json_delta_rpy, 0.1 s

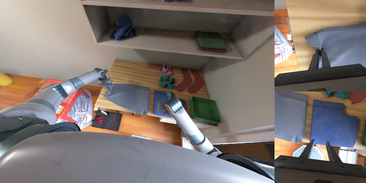R 421 -148 922, 26 0 -97, 0 -100 0, 50. L 598 389 818, 1 -12 -99, 10 -99 12, 10. Base. Head 10 58. Camera 121 13 1642, 52 9 -85, 17 -98 0

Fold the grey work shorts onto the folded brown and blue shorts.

{"left": {"position": {"x": 0.6, "y": -0.3, "z": 0.4}, "rotation": {"roll": -0.2, "pitch": 0.2, "yaw": 0.1}, "grip": 0.04}}
